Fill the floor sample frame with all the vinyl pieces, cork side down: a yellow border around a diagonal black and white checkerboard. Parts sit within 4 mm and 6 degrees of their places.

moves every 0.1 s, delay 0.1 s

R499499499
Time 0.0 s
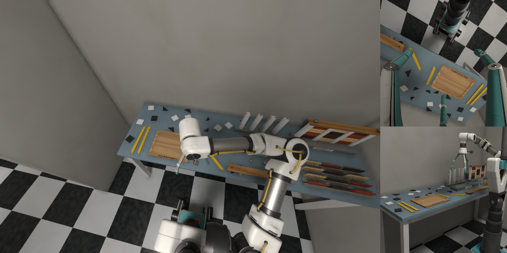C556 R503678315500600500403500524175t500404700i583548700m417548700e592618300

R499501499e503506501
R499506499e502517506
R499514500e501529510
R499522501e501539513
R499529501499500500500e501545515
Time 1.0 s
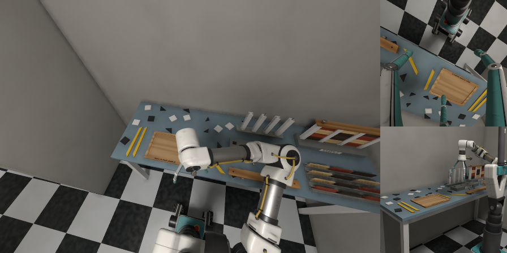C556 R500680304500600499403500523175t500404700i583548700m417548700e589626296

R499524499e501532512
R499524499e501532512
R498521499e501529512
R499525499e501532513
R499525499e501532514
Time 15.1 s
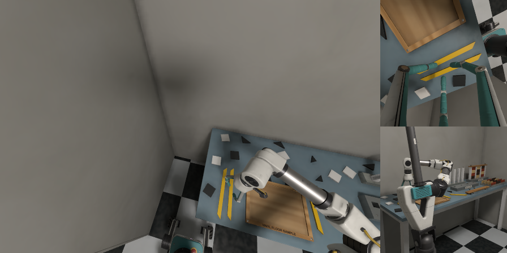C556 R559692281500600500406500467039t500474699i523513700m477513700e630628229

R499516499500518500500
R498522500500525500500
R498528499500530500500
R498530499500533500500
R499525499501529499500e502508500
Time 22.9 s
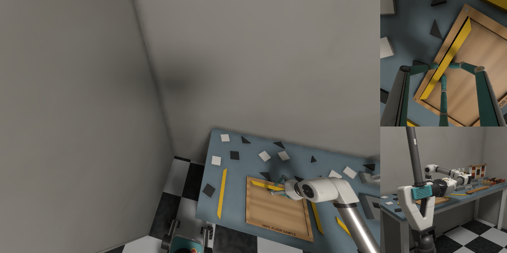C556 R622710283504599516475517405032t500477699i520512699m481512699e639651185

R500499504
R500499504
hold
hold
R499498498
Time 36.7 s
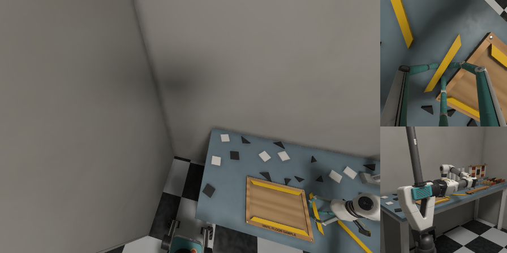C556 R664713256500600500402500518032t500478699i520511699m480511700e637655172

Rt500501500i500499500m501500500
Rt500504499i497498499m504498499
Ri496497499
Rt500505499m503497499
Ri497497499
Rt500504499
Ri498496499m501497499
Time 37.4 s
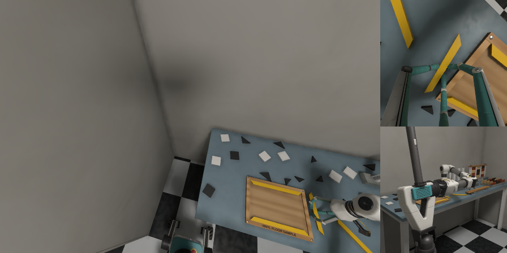C556 R664713256500600500402500518024t500481699i515510699m484510699e637655172

R498494499
R498487499
R497480500501501500500
R494476500
R485476499500502500500
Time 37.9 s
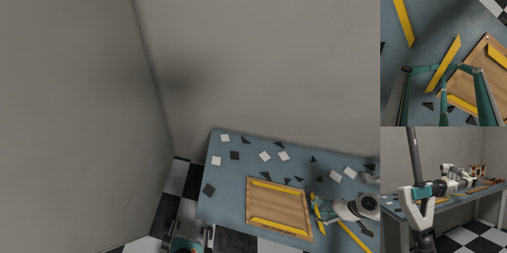C556 R664709256500600500402500518024t500480699i515509699m484510699e637655172

R471478498500503500500
R462486497499505500500
R461498496499505500500
R467507497
R476512498500503501500
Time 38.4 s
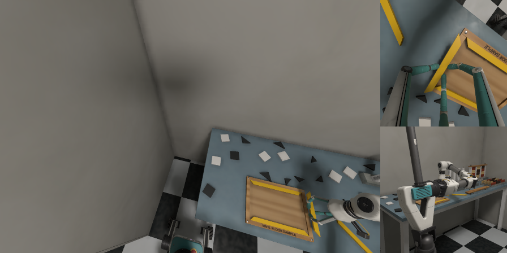C556 R651704255500600500403500524024t500480699i515509699m484510699e636655170

R484510499
R491506499
hold
hold
hold
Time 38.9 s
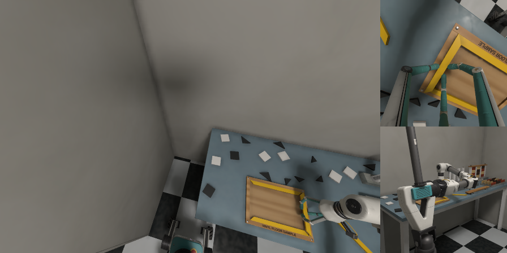C556 R647707255499600500403499526024t500480699i515509699m484510699e636655169

R498500499500500499500
R498501499
R498503499
R498503499500500499500
R498503499
R497501500
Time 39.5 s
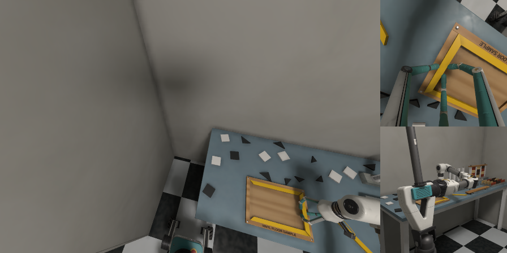C556 R647709255500600500403500526024t500480699i515509699m484510699e636656169

hold
R498499500t500503499i499497499m500498500
Rt500501500i500499500m500499500
Rt500499500i500501500m499500500
Rt500499500i501501500m499501500
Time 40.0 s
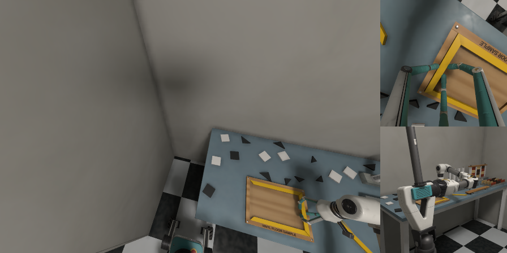C556 R646709255501600500403501526026t500479700i515510699m484510699e636656169

Rt500498500i502501500m498501500
Rt500498500i503501500m498501500
Rt500498500i504502500m497501500
Rm498501500
Ri502501500m498501500
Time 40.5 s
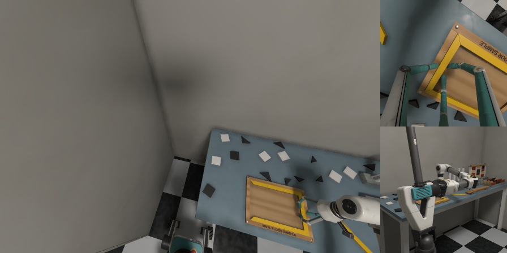C556 R646709255501600500403501526033t500477700i520512699m480512699e636656169

Ri501500500
hold
R499499499499500497500
R499500499499499494500
R499500499498499492500
R499500499498499492500
hold
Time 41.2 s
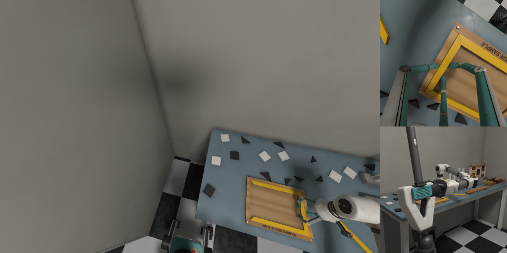C556 R647710255506600499403506525034t500477700i520512699m479512699e636656169

R499500499499500497500
R497499500
R496498500
R496498500i501499500m500499500
hold
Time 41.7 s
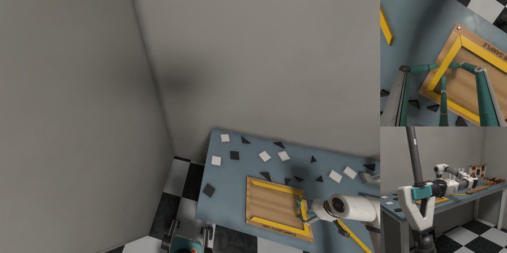C556 R647710255511599497404511525035t500477700i520512699m479512699e636655170

hold
hold
R498491500
R500483499
R508481494500497500500
R520484488500493501500t500497500i501502500m498501500
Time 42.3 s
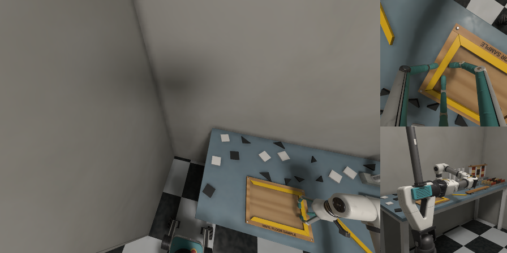C556 R647707255511599497404511524035t500477700i521511699m479512699e636655170

R539488478499485502500
R555492470499478503500i501501500
R565495464499472503500
R568497462499470504500
R569499462499469504500
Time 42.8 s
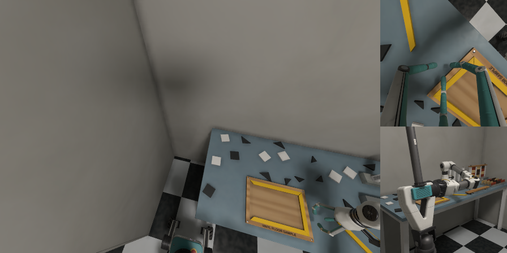C556 R666703245507600498400507498039t500474700i522513700m477513700e634656163

R568500463500469504500
R562504466500471503500
R554505470500475502500
R540507477500481501500
R528506484500486501500
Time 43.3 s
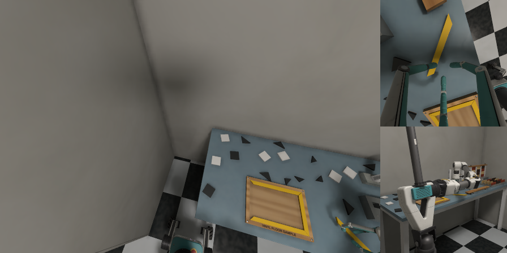C556 R691705232501600500408501461039t500474700i522513700m477513700e634655164

R516504490
R508502495
R502500498500499499500
Re501508504
hold
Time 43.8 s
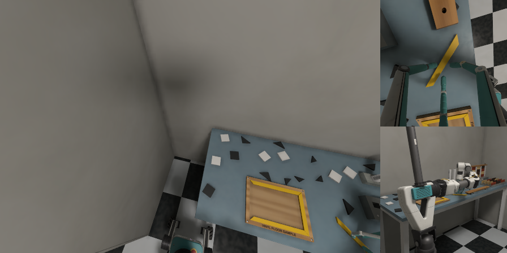C556 R699707227499600500414499449039t500474700i522513700m477513700e635654166

hold
hold
hold
hold
R498505499
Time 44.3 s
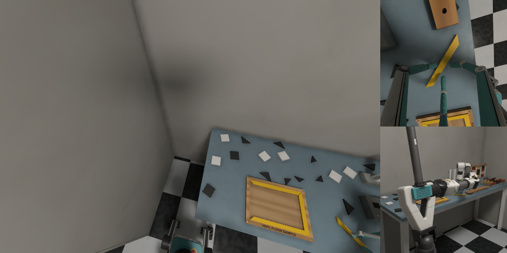C556 R699707227500600500414500449039t500474700i522513700m477513700e635656167

R498510499
R498513499
R499512500
R499508500
Rt500503500i498498500m503499500
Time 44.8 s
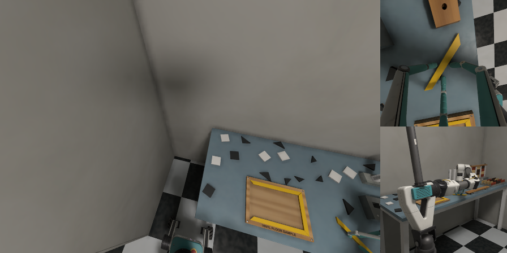C556 R699712227500600500414500449039t500474700i522513700m477513700e635657166

Rt500509500i496497500m507496500
Rt500505500i496498500m504498500
Rt500505500i495498500m504497500
Rt500501500i495497500m500499500
Rt500502499i499499499m502499499
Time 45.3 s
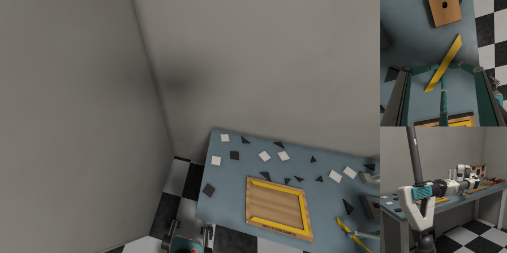C556 R699713227500600500414500449027t500480700i517511700m483510700e635657166

Rt500504498i498498498m505497498
Ri498498499
Rt500505499i497497499
Rm502497499
hold
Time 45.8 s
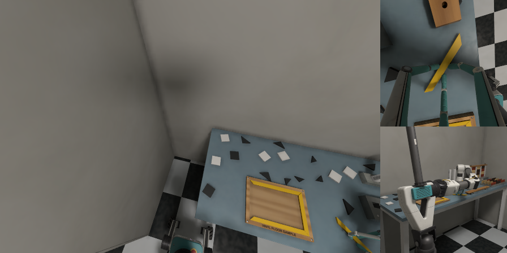C556 R699713227500600500414500449025t500481699i516510699m485510699e635657166

R498494499
R498487499
R495480501500499500500
R488475504500498500500t500504499m501496499
R473475509500490500500
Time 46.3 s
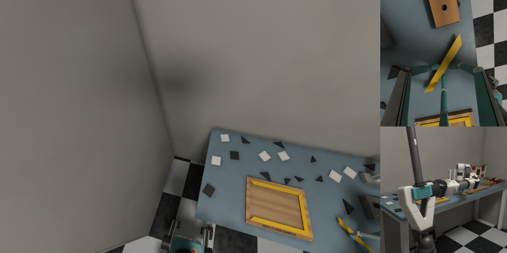C556 R698709228500600500414500449025t500481699i516510699m485510699e635656166

R454478516500477500500
R439483522500465500500e498506490
R430489525500458500500i499496500m501497500e497507491
R427495526500456500500e498506494
R426498526500456501500e499503497
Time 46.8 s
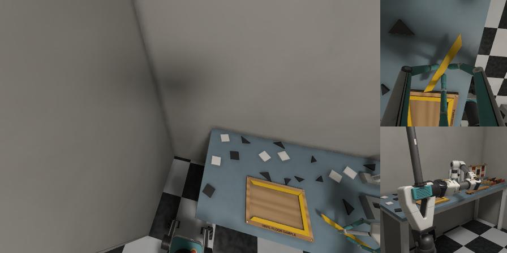C556 R674702237501600500446500416025t500481699i516510699m484510699e633658162

R426498527500456501500e501500502
R426498527500456502500e502498507
R426499527500455501500e504496511
R427499527500455501500e505494516
R427499527500455501500e506492520
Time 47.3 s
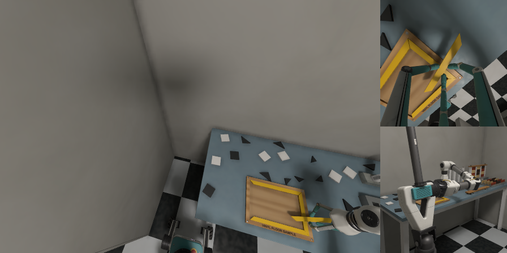C556 R644702249501600500509500400025t500481699i516510700m484509699e634658165

R427499527500456501500e507491525
R427498527500456501500
R427498527500456501500
R427499526500456501500
R427501526500456501500
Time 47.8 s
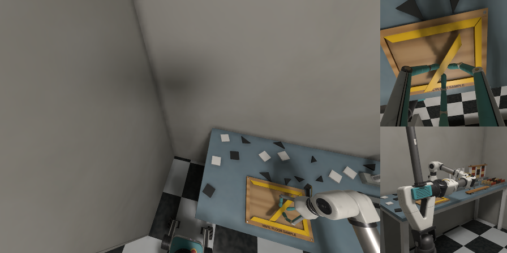C556 R616702259501600500563499422025t500481699i516510700m484509699e637653175

R431504524500459501500
R438508522500463501500
R451510517500470501500e500489536
R464511512500478501500e499493526
R477508507500486501500
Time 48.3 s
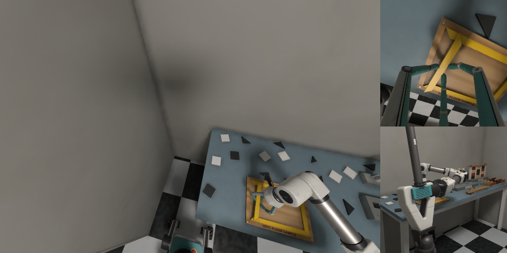C556 R590705269501600500595499470025t500481699i516510700m484509699e639646198

R486505504
R493502501
R497500500
hold
hold
hold
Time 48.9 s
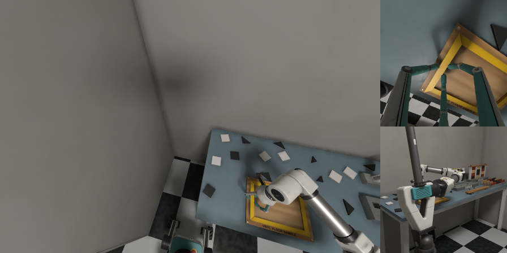C556 R586707270500600500597500475025t500481699i516510700m484509699e639646200

R500500499
R501502499
R501503500
R500504500
R500502500
R501501499
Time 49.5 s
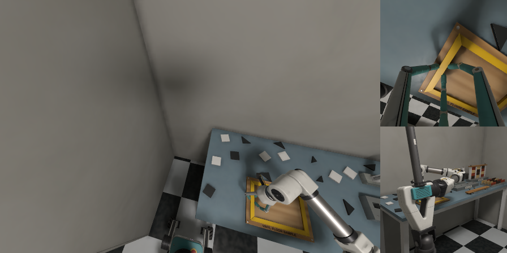C556 R587709271500600500597500475025t500481699i516510700m484509699e639647200

hold
R500500499t500503499i499497499
Rt500501500i500499500m500499500
Rt500499500i501500500m499500500
Rt500499500i501501500m499501500
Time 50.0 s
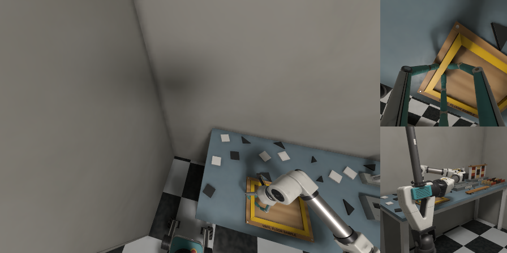C556 R588709270500600500597500475025t500480700i516510699m484509699e639647199

Rt500498500i502501500m498501500
Ri502501500m498501500
hold
Rt500499500
R498499499500500501500
R498500499501500503500
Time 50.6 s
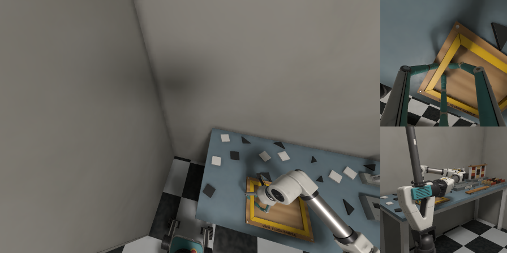C556 R588709270500600500597500475031t500478700i518511700m482511699e639647199

R498500499501500506500i501500500m499500500
R498500500502500508500
R497500500502500508500
hold
hold
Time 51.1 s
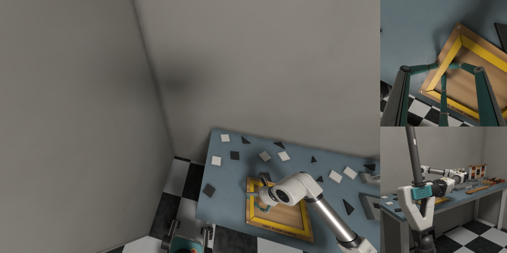C556 R587710271491600502596509475032t500477700i519512700m481512699e639649194

R499499499
R501499499
Rm500498500
Ri501498500
Ri500499500
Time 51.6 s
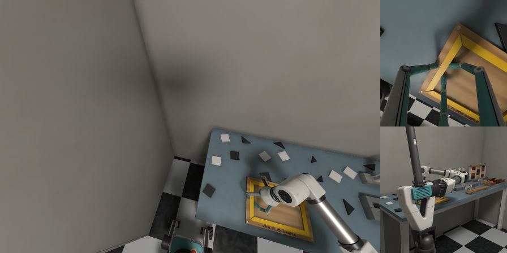C556 R587710271490599502596510475032t500477700i520511700m481511699e639649194

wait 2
R499491499
R498484500
R492481508
R484484518t500498500i502502500m498502500
R472489534500500499500t500492500i507504500m493505500
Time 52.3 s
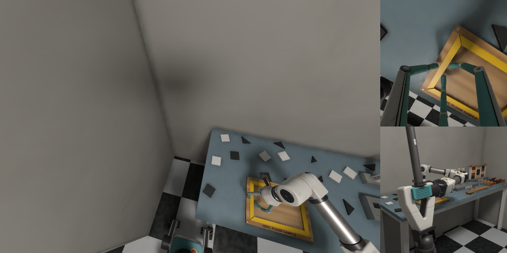C556 R586705272490599502596510475032t500477700i520511700m481511699e639647198

R461493547499499498500t500487500i512507500m488507500e489480566
R453495555499499497500t500484500i514508500m486508500
R450497558500499496500t500488500i511506500m488506500
R450498558500499496500t500493500m493504500
R451499559501499497500
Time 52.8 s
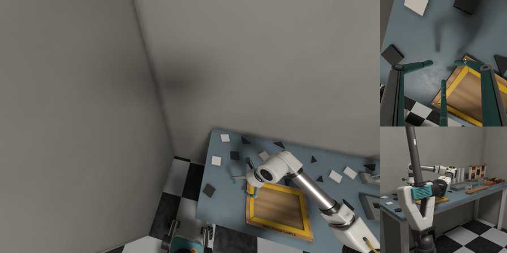C556 R572703290493600501597507476068t500459700i535520700m465520700e634640223

R451500559500499497500i501501500
R452501558501499497500e457492564
R455504552501500497500e457494556
R461506545501500497500e461496545
R471507533
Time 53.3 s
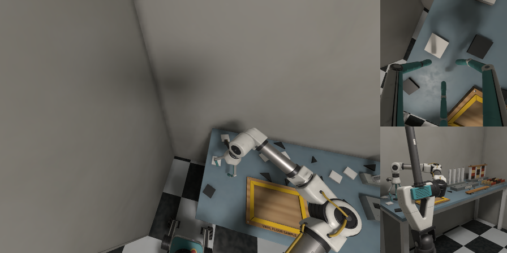C556 R552704314498600500597502478074t500457700i537522700m462522700e617635252

R480507523
R488505513
R493503507
hold
hold
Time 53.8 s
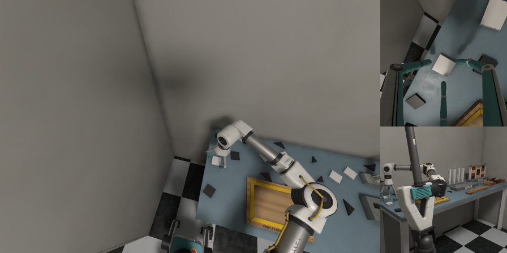C556 R545707325500600500597500477074t500457700i537522700m462522700e608636262

hold
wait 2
R499505499500499499500
R499511499
R499514499
R499513499
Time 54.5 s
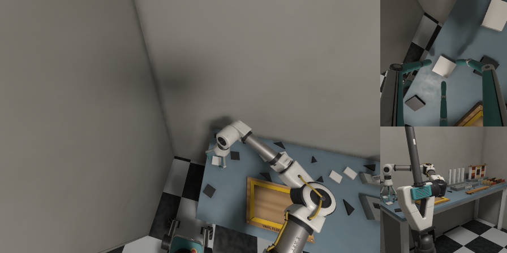C556 R544709325500600500598500478074t500457700i537522700m462522700e608636263

R499509499
R499505499t500503500i498498500m502499500
Rt500509500i493496500m507496500
R499499499t500512500i489494500m510494500
Rt500512500i489494500m510494500
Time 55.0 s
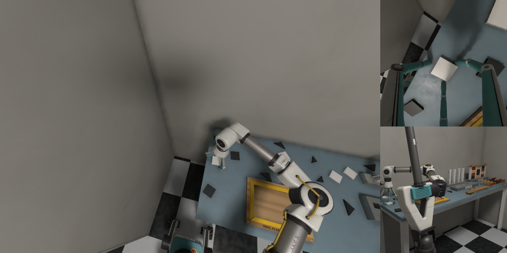C556 R544713325500600500598500478063t500463700i533519700m466519700e608638263

Rt500501499i497499499m503499499
Rt500502499i491496498m509496498
Rt500503498i491495497
Rt500504499i491496498
hold
hold
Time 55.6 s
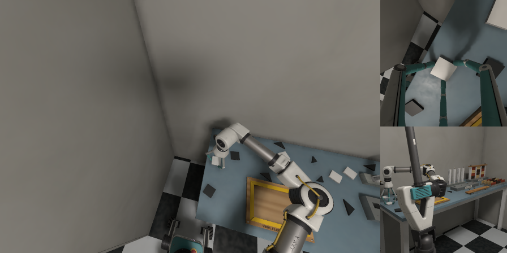C556 R544713325500600500598500478058t500467699i532517699m468518699e608638263

R499491499
R500483498
R505476494500502500500i491497498
R514474486500505500500
R531476473500512500500
R546480460500519500500e539495455
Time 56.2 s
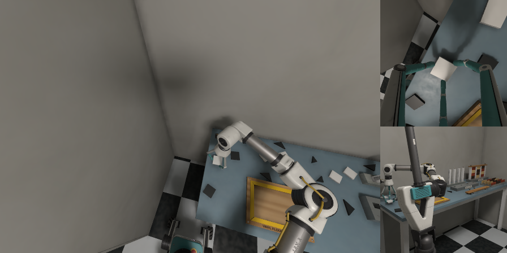C556 R547706322500600500597500475058t500467699i532517699m467517699e612635258

R557487450500524500500e546499442
R562493446499526500500e546502434
R562497445499526500500
R562499445499526500500
R562500446499526499500
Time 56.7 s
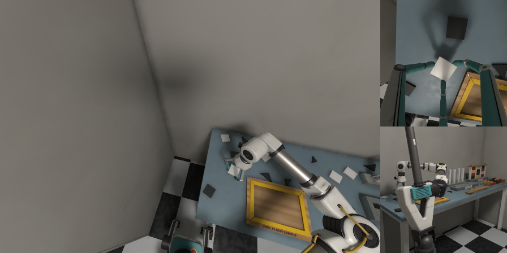C556 R569702304500600500584500447058t500467699i532517699m467517699e627635237

R561502447499526499500
R555505451499524499500
R547509458499521500500i491498499m510497498
R535511468499516499500
R524511478499511499500
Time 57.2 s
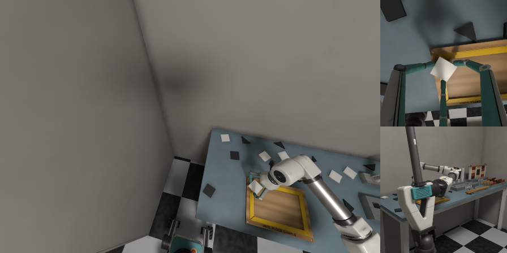C556 R595704282500600500558500418058t500468699i532518699m468518699e639645203

R513508487500506499500
R506504493i490497498
hold
hold
Rm510497498
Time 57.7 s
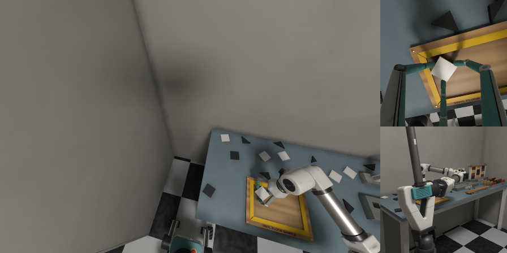C556 R601707277500600500551500414058t500468699i532518699m468518699e639647198

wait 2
R499500500499500500500
R499502501
R499503501t500503500
R499504500
R499504499500499499500
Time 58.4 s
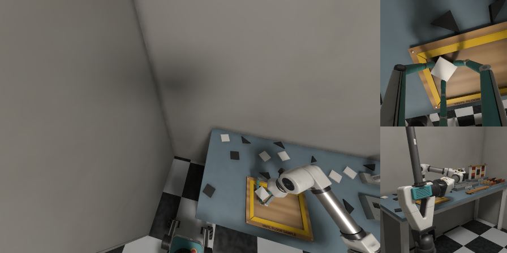C556 R601708278500600499551499414058t500468699i532518699m468518699e639647199

R499503499
R498502500
R498501500500500500500
R498501500
R499502500t500502500i493498499m508498499
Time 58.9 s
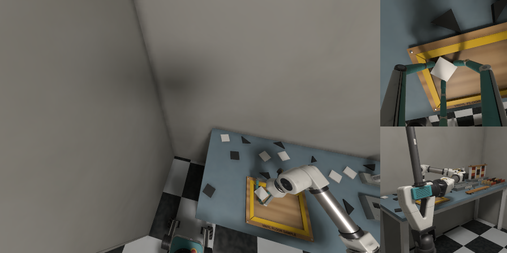C556 R601710278501600499552499415058t500468699i532518699m468518699e639647199

Rt500501500i498499500m503499500
R499499499t500499500i501500500m499500500
R499497499t500499500i501501500m499501500
Rt500498500i501501500m498501500
Rt500497500i502501500m498501500
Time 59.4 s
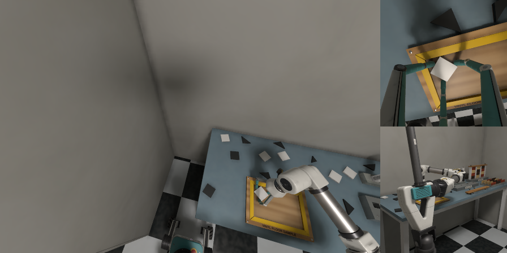C556 R601711278501600499552499415061t500466699i533518700m466518700e639647199

Rt500496500i503502500m497502500
Rt500495500i502502500m499501500
Rt500496500i500501500
R499495499m501500500
R499487499
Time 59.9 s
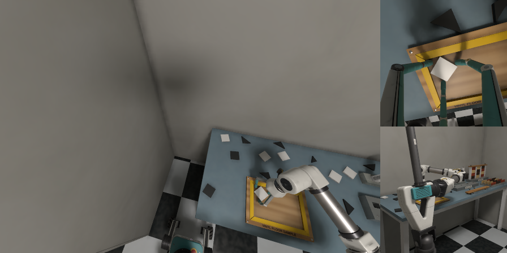C556 R601710278501600499552499415069t500460699i536520700m464520700e639647199

R493482500500501500500
R483481501500503500500e499490508
R465485502500507500500t500497500i502501500m498502500
R446489503500512500500
R431493503500517500500i502501500
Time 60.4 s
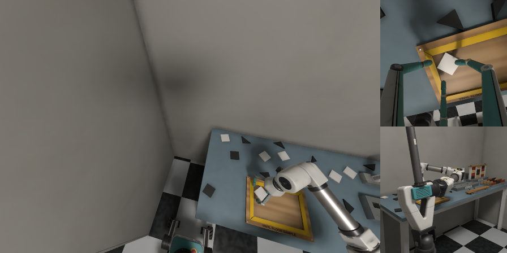C556 R591704279501600499546499411072t500458699i537521700m463521700e638643205

R424496504500520500500t500499500
R422498504501521500500e483480554
R421498504501521500500
R422499504501521501500
R422501504500522501500
